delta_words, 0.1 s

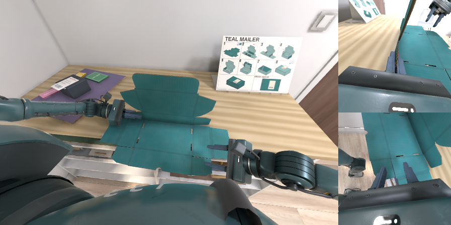R 141 418 209, -59 65 47, 22 -44 87, 46. L -138 433 413, 97 25 3, -2 21 -98, 2. Base. Head 22 45. Camera 473, 0 71 71, 100 0 0

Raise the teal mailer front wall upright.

R left 32 down 6 near 22 tipaway 1 cw 2 tipright 7 open 2 L tipaway 0 close 2 B500500500 E499500
